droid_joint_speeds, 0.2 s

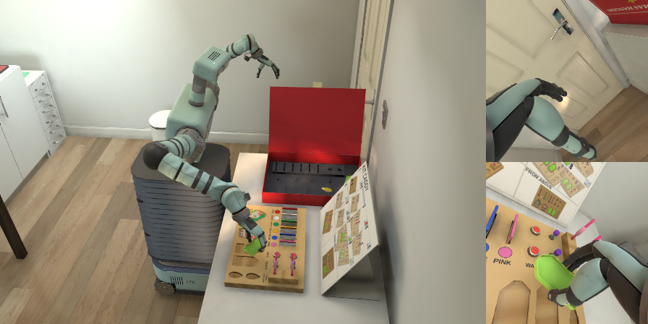R joints 65 129 -77 112 90 -41 66, 413 -592 96, 0 0 -100, 81 -58 0, 41, tips 13 12 104, 18 66 105, 3 66 105. L joints -23 83 77 124 131 -110 61, 360 432 247, 0 0 -100, -100 0 0, 81, tips 13 11 103, 18 -89 104, 4 -89 105. Torso joints 145. Base. Camera 566 -1686 1266, -13 80 -59, 99 14 -4

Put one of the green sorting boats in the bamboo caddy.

[-0.13, 0.01, 0.18, 0.13, -0.24, -0.50, 1.09, 0.67, 0.000, 0.000, 0.000, 0.000, 0.000, 0.000, 0.000, 0.000, 0.000, 0.00, 0.00, 0.00, 0.00, 0.00, 0.00, 0.00, 0.00, 0.000, 0.000, 0.000, 0.000, 0.000, 0.000, 0.000, 0.000, 0.000, 0.000, 0.000, 0.000, 0.00]
